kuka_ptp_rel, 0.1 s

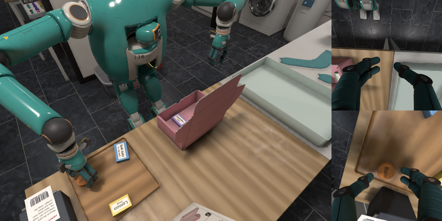R joints 65 87 -70 94 84 -67 -7, 462 -484 839, 9 -12 -99, 84 54 1, 59, tips 0 -38 146, 12 38 146, -12 38 147. L joints 51 78 -31 133 85 -97 -26, 352 276 934, 6 0 -100, 0 100 0, 29, tips 0 24 146, 12 -23 147, -12 -23 147. Torso joints 465. Base. Camera 850 -384 1480, -54 37 -75, 58 81 -2

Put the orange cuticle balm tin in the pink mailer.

R: PTP_REL {A1 -0.38, A2 -0.53, A3 -0.17, A4 -0.40, A5 -0.38, A6 0.48, A7 0.12}
R: GRIP(60.0)
L: GRIP(29.3)
